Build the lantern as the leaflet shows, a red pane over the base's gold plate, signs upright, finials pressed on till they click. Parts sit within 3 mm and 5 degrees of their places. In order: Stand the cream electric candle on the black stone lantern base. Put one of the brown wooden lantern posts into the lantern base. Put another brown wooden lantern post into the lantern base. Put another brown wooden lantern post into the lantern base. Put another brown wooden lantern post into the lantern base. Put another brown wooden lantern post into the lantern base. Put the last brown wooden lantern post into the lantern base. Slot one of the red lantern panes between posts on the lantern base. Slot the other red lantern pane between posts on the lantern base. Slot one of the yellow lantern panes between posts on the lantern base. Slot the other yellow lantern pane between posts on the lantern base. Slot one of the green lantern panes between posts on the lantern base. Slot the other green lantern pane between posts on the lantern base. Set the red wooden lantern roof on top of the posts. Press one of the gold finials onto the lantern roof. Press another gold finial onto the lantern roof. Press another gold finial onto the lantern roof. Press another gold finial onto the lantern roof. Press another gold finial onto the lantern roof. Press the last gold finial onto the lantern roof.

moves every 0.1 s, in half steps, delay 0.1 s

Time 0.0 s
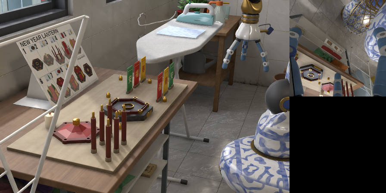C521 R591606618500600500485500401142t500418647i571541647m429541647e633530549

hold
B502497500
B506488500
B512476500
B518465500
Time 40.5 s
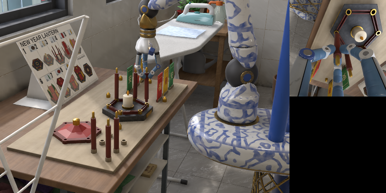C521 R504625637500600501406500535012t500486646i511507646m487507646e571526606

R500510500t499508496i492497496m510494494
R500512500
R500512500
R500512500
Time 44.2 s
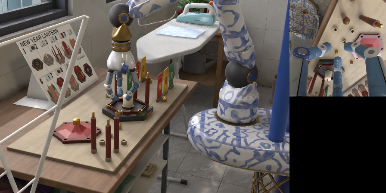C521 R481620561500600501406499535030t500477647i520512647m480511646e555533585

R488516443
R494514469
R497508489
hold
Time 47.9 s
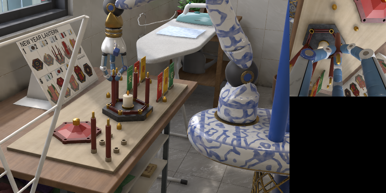C521 R473621618500600500406500535011t500487646i512507646m488507647e550533600

R493512566
R496512536
R498508514
R501504504500500500500
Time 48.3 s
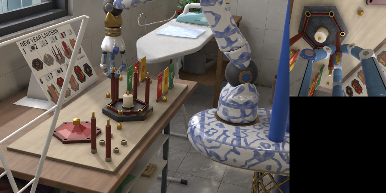C521 R472623630500600501406500535011t500487646i512507646m488507647e546535604

R500500500
hold
hold
R496500499
R492500500
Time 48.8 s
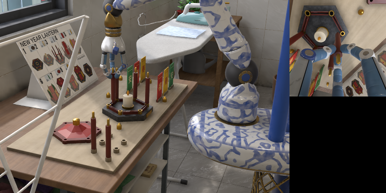C521 R472624631500600500406500535011t500487646i512507646m488507647e545535604

R489502501
R489502501
R489502501
R490502499
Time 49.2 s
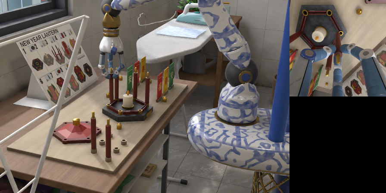C521 R470624631500600500406500535011t500487646i512507646m488507647e543536604

R490502499e489506493
R492502500
R494504500
R498508501
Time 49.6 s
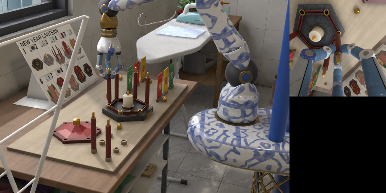C521 R468625630500600501406500535011t500487646i512507646m488507647e541538604

R499510502
R500512500i489494494m511495494
R500512500
R500512500
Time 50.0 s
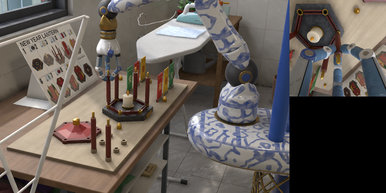C521 R468627631500600501406500535011t500487646i512507646m488507647e540538604

R500512500
R500512500
hold
hold
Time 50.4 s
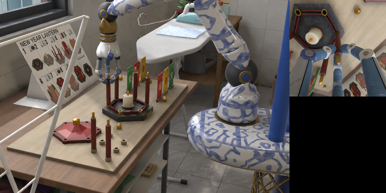C521 R467629631500600501406500535011t500487646i512507646m488507646e540539604

R500502500
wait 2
Rt500504499i495497498m505498498
R500500500t500499500i500500501m500500501
Ri501500500m499500500
R500500500t500498499i501501499m499501499
Rt500498500i502501499m498501499
Rt500497500i503502500m497502500
Rt500493500i506504500m494503500
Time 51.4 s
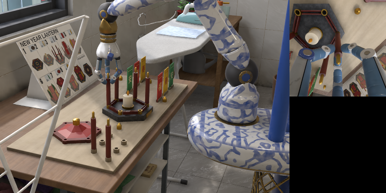C521 R467629631500600501406500535017t500484646i515508646m485508646e540539604

Ri505503500m495503500
R500486500t500495500
R501464498
R501438490
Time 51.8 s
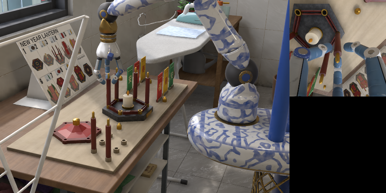C521 R467628631500600501406500535029t500478646i519511646m481511646e540539604

R498420475
R497422449
R495436424
R494458407
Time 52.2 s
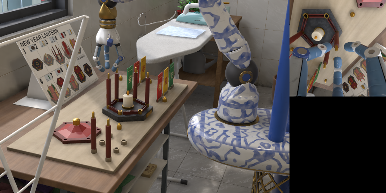C521 R467612623499600501406499535030t500477646i520512646m480511646e546535601

R492480398
R493498395
R494508393
R492514397
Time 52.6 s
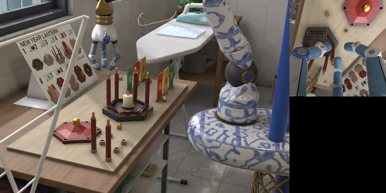C521 R466608604500600501406499535030t500477646i520512646m480511647e547535596

R491520396
R491524396
R492524397
R492526397
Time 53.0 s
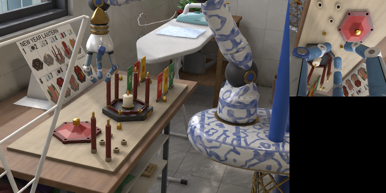C521 R464613580500600501406500535030t500477646i520512646m480511647e544538587

R492528397e484524452
R494528405
R495530412500500500500
R495528434
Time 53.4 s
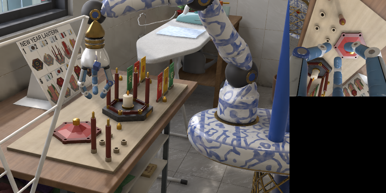C521 R463618561500600501406500535030t500477646i520512647m480511647e541542580

R496522460
R498512483
R499504496
hold
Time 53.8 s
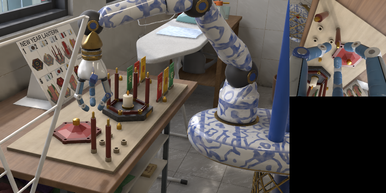C521 R462623551500600501406500535030t500477646i520512647m480511647e538545575

hold
R501502502
R499514502
R500528500t500502500i498499500m502499500
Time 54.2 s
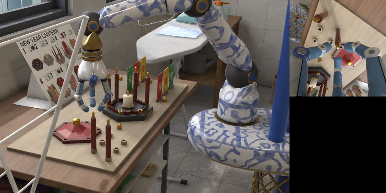C521 R462624551500600501406499535030t500477646i520512647m480511647e538545575

R500540500t500504500i496497500m504498500
R502546501t500504500
R499538502t500504500i496497500m504498500
R499526502t500504500i496498500m504497500
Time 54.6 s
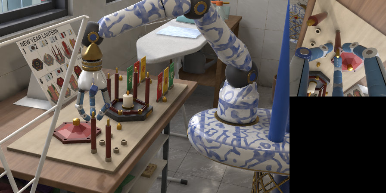C521 R462633551500600501406500535021t500481646i516509647m484510647e537547574

R500514500t500504500i496498500m504497500
Rt500504500i495498500m504497500
Rt500504500i495498500m505498500
Rt500501500i498499499m503499499
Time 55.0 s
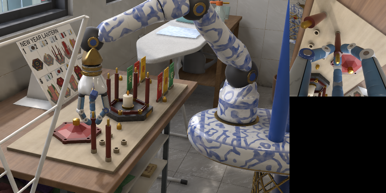C521 R462635551500600501406499535013t500485647i513507648m487507648e536547574

Rt500504498i494496496m507497496
Rt500507496i490494493m510494493
Rt500508495i489494493m511494493
Rm510494494
R500496500
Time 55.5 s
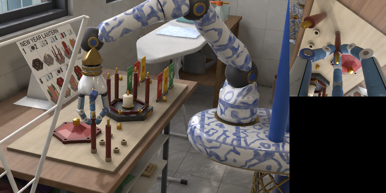C521 R462635551500600501406499535012t500486646i512507646m488507646e536547574

R499476502t500507497i490495495
R503456505
R512448524
R523452545
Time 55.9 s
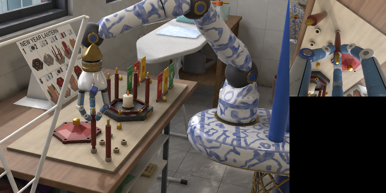C521 R462629552499600501406499535012t500486646i512506646m488506646e539545576

R535464571
R544474590
R546484599
R548490600
